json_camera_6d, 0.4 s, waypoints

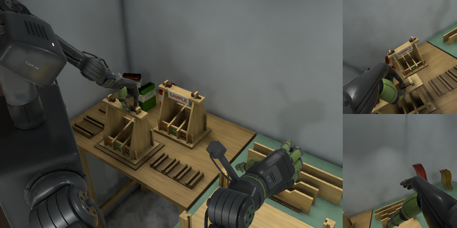R 204 93 830, 7 -7 100, 91 -41 -9, 96, tips 15 -12 123, 21 106 124, 4 106 125, -13 107 122, -28 104 102. L -145 -31 1390, 18 84 50, -63 50 -60, 11, tips 15 -28 124, 15 -63 125, 6 -45 63, -10 -42 57, -22 -41 51. Base. Camera 1027, -4 -80 -60
{"right": {"position": [0.204, 0.093, 0.830], "rotation": [-0.419, -0.908, -0.031, 0.905, -0.414, -0.093], "gripper": 0.096, "thumb": [0.015, -0.012, 0.123], "index": [0.021, 0.106, 0.124], "middle": [0.004, 0.106, 0.125], "ring": [-0.013, 0.107, 0.122], "little": [-0.028, 0.104, 0.102]}, "left": {"position": [-0.145, -0.031, 1.390], "rotation": [0.754, 0.208, -0.623, -0.630, 0.495, -0.598], "gripper": 0.011, "thumb": [0.015, -0.028, 0.124], "index": [0.015, -0.063, 0.125], "middle": [0.006, -0.045, 0.063], "ring": [-0.010, -0.042, 0.057], "little": [-0.022, -0.041, 0.051]}, "base": [0.000, 0.000, 0.000]}

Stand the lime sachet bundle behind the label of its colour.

{"right": {"position": [0.204, 0.093, 0.830], "rotation": [-0.418, -0.908, -0.030, 0.906, -0.414, -0.092], "gripper": 0.096, "thumb": [0.015, -0.012, 0.123], "index": [0.021, 0.106, 0.124], "middle": [0.004, 0.106, 0.125], "ring": [-0.013, 0.107, 0.122], "little": [-0.028, 0.104, 0.102]}, "left": {"position": [-0.149, -0.032, 1.392], "rotation": [0.754, 0.208, -0.623, -0.630, 0.495, -0.598], "gripper": 0.011, "thumb": [0.015, -0.029, 0.124], "index": [0.015, -0.067, 0.125], "middle": [0.006, -0.043, 0.070], "ring": [-0.010, -0.039, 0.064], "little": [-0.022, -0.039, 0.059]}, "base": [0.000, 0.000, 0.000]}
